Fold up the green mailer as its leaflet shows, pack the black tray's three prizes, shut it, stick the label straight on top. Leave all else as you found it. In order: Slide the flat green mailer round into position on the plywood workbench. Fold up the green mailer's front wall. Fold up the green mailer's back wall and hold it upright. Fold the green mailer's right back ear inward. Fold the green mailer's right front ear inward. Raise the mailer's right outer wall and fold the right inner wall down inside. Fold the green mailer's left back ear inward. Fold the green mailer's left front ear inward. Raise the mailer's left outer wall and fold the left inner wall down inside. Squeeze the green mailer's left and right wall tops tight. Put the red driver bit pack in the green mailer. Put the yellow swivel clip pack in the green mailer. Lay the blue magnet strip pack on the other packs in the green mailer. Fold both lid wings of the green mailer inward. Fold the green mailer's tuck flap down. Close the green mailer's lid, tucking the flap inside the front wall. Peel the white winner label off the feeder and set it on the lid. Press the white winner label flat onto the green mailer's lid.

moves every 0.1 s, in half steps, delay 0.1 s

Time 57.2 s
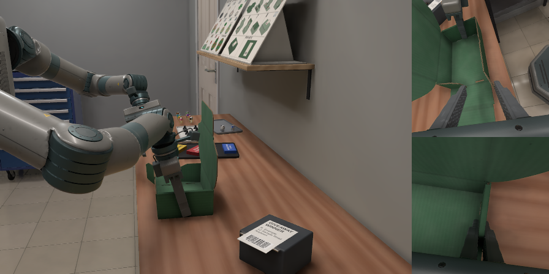C515 R486622490526597504515500401009e443553406 L455599555528579445404524486062e377554652

L382556463503500531500
L415594473505500530500
L450612484503500527500
L476608496503500524500
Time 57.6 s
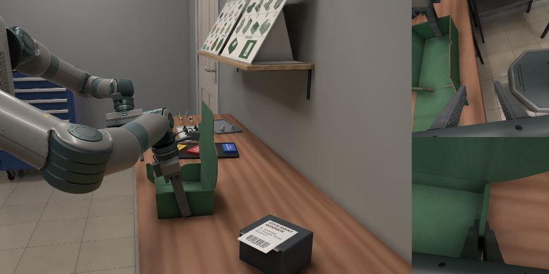C515 R486622490526597504515500401009e443553406 L437608550515583446401509486062e374555652

L511576517
L543544539
L575516545
L594504537
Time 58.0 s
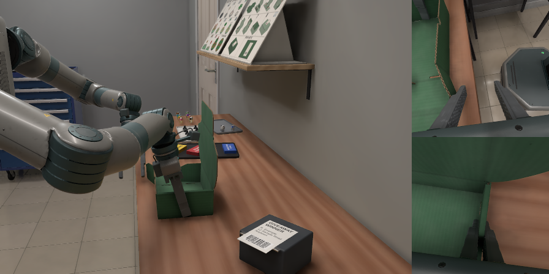C515 R486622490526597504515500401009e443553406 L439620553508584447401500486062e374561649

L598498514
L593496491500498500500
L581490463494498499500
L568484443491498496500
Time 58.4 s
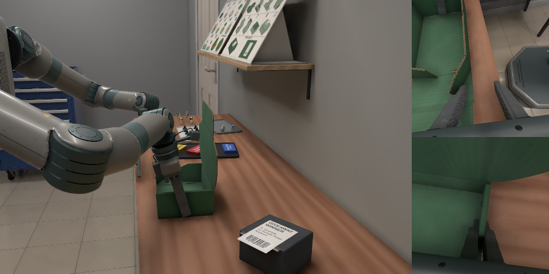C515 R486622490526597503514500401009e443553406 L454621555507584447401500486061e382563645

L550478433491500496500
L534476431
L519474436
L508474438500500500482
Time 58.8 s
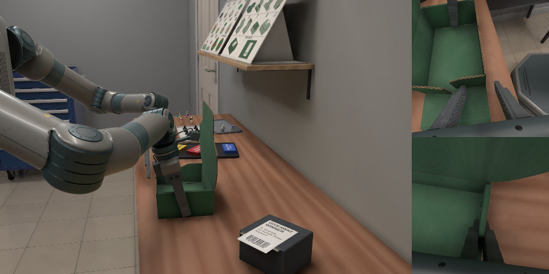C515 R486622490526597504514500401009e443553406 L462618546508582443401500486062e390569638

L502480432
L501488426500500500475
L494494435
L486498452499500498470
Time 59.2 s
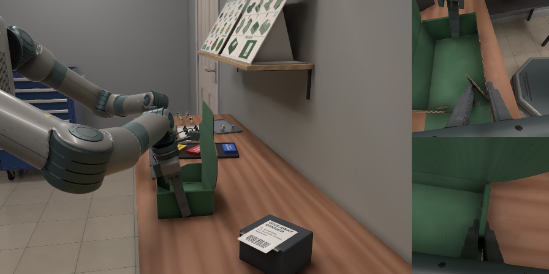C515 R486622489526597503514500401009e444553406 L463615535508582443401500486030e397571633

L483498473
L488498484
L490498488
hold
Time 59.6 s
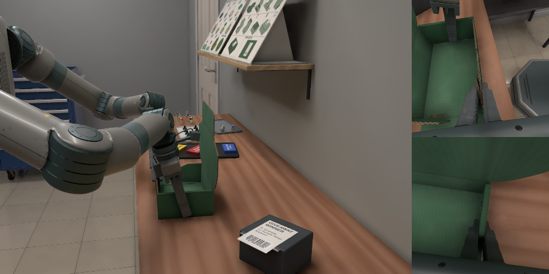C515 R486622489526597503515499401009e443553406 L461615531509582444401501485010e398573630

hold
L496498490498504501510
hold
L498496497
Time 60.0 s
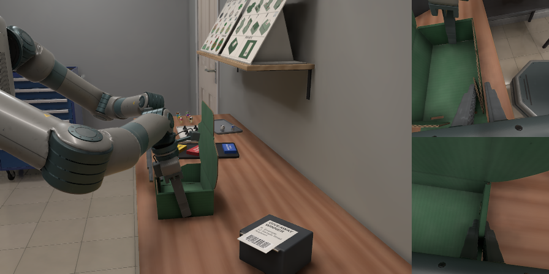C515 R486622489526597503515499401009e443553406 L461615530509582443401500485020e398574630

L498474504
L496448512
L495422529
L493412542
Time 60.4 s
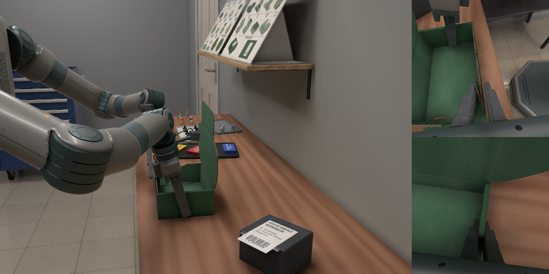C515 R486622489526597503515499401009e443553406 L461611531508582443401500486020e399573631

L493432538
L496458524500500500500
hold
hold
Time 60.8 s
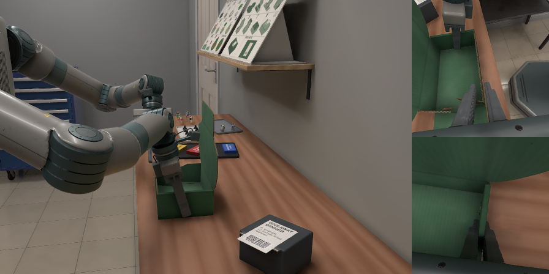C515 R486622489526597503515499401009e443553406 L460600537509582443401500486020e399566635

hold
hold
hold
hold
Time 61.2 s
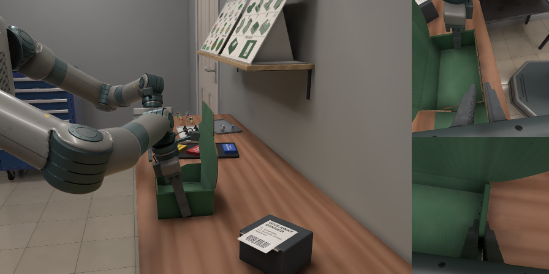C515 R486622489526597503515499401009e443553406 L460600537508582443401500486020e399566636

hold
L496498535489474516480
L496494573478450533500
L496492606469430548500
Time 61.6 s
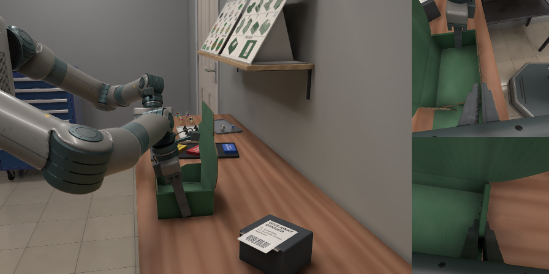C515 R486622489526597503515500401009e443553406 L460600539509581441402496480000e398565636

L496490618465422553500
L499492621463420554500
L502492619465420553500
R497504499506500501500 L507500621466420555500
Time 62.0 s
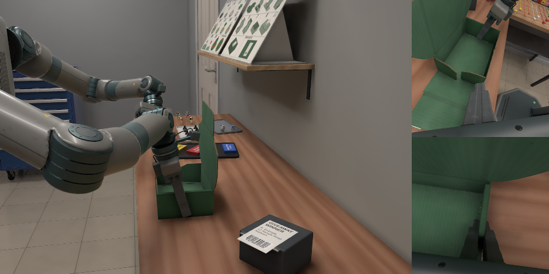C515 R486622489526597503515499401009e443553406 L460599558514571431424463446000e381559648

R497504499511500503500 L512508620466420555500e422438545
R497504499515500502500 L521524617464418556500
R497504499517500504500 L527538611466420555500
R497504499517500504500 L534558599469426548500
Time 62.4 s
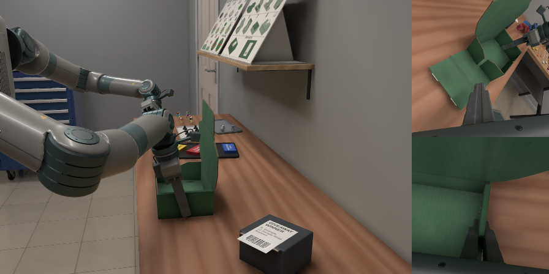C515 R486622489525596508515504401009e442553404 L462601577525563427469434432000e367550656

R497504499515500502500 L539572584475436542500
R497504499513500501500 L536580553482456528500
L530578517
R497504499506500501500 L524560478
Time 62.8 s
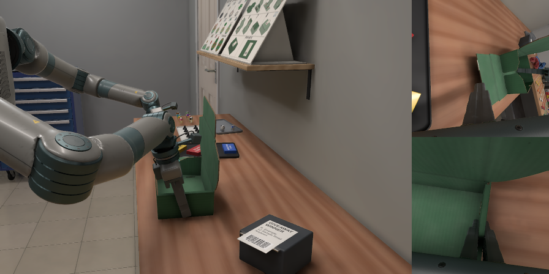C515 R486622489524596515515512402009e440554400 L468612589535559428506421439000e363550656

L520536452
L515514438
L511498439
R497504499500500500500 L505482452
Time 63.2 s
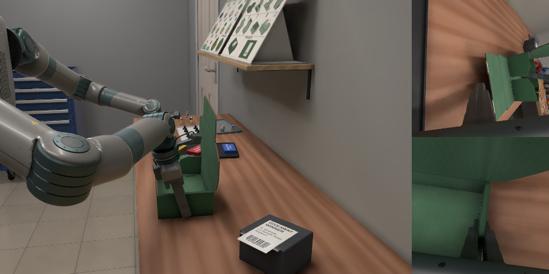C515 R486622489524596516515513402009e440555399 L471619583536559428509421439000e366558653

R497504499496500500500 L505468466
R497504499490500499500 L502458473503500501500
R497504499487500499500 L502450470
R497504499485500498500 L504448465506500501500
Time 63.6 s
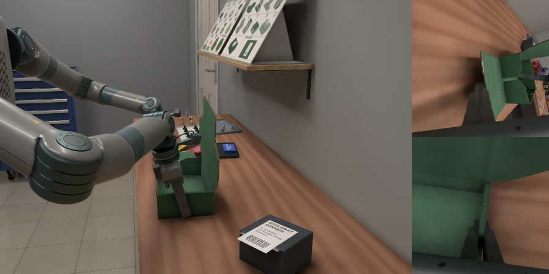C515 R486622489524596513514509402009e440554400 L472614577536560429509421439000e369557652

R497504499487498499500 L504448457506500501500
R497506499487498499500 L506446449510500501500
R497506499490500499500 L508444441510500501500
L510442430514500500500
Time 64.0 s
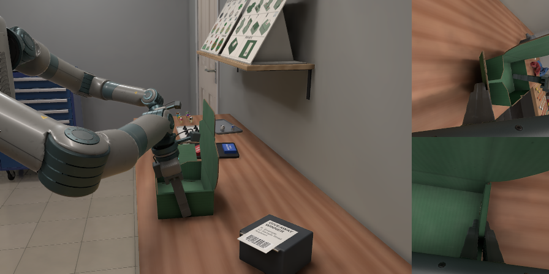C515 R486622489525597506515502401009e442553404 L473606571536563431509424436000e372554653

L510444423515500502500
L510462423517500501500
L511482427518500503540
L509502435518500503540
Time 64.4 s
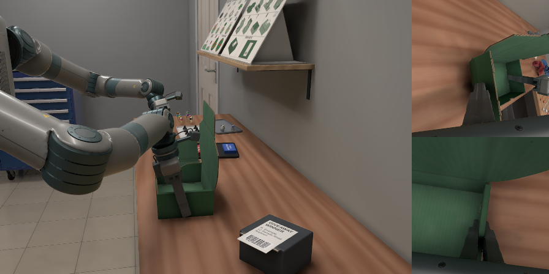C515 R486622489526597504515500401009e443553405 L475599559535569437510430429000e380554651

L508514441518500503540
L507518444519500504519
L506520446522500505500
L506522454528502506500
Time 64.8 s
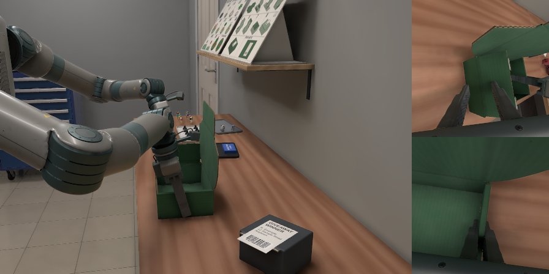C515 R486622489526597504515500401009e443553406 L476601550534576444511438422048e390559645

L504526465533502508500
L503530472543502508500
L502532477552500507500
L501536483558500506500
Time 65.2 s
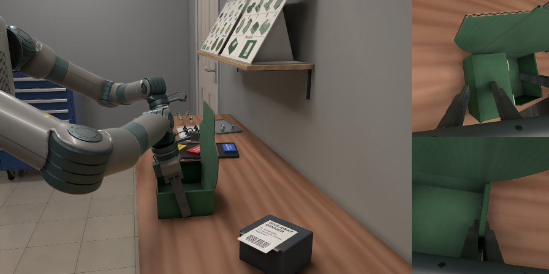C515 R486622489526597504514500401009e443553406 L477605545530586459513454412048e401562637

L500536488557498504500
L500528496542498502500
hold
hold
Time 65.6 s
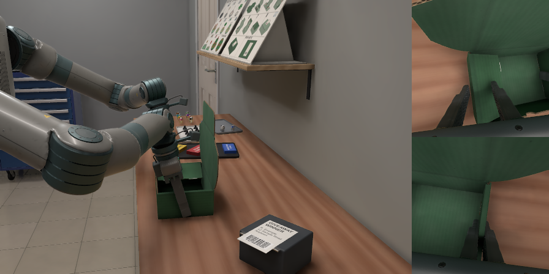C515 R486622489526597504514500401009e443553406 L478610543529595484514480403048e415563625

hold
hold
hold
L499522503521500503500
L500540504536500505494
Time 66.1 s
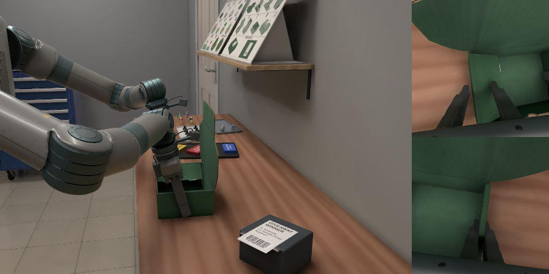C515 R486622489526597504514500401009e443553406 L478610543529595487514482403048e416563623

L500552504536500505500
L500554507524500504493
L498540508
L496526509506500501464
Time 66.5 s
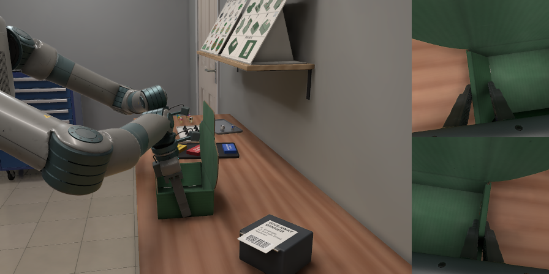C515 R486622489526597504514500401009e443553406 L478617543526596502515498401036e421565616

L496512509
L496508512
L495506515503500501500
L496506517
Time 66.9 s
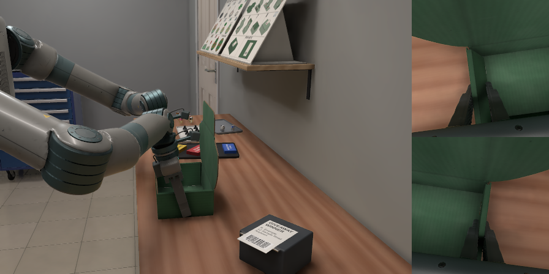C515 R486622489526597504514500401009e443553406 L478619544526596503515499401025e420566616

hold
hold
hold
hold
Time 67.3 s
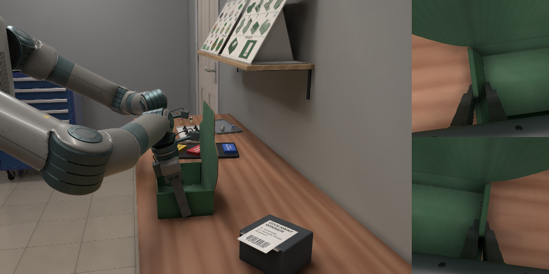C515 R486622489526597504514500401009e443553406 L478619545527596501515497401021e420566618

L496506509
hold
hold
hold
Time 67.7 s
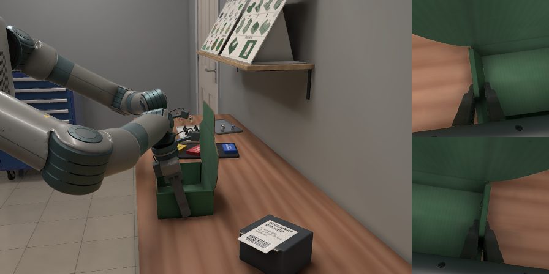C515 R486622489526597504514500401009e443553406 L478619545527596502515498401018e419566618

hold
hold
hold
hold
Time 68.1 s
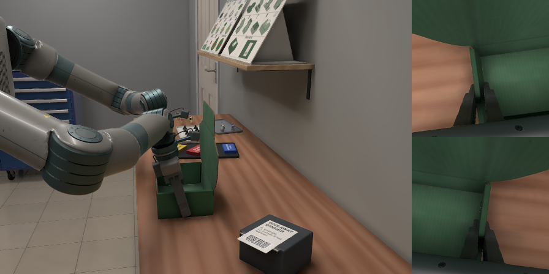C515 R486622489526597504514500401009e443553406 L478619545527596502515498401014e419566618

hold
hold
L497518499
L497528499
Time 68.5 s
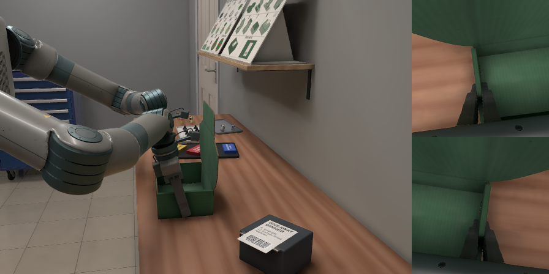C515 R486622489526597504514500401009e443553406 L477619546526596504515500401009e420565617

L497540499
L497548499
L497546499
R497502499 L497534499
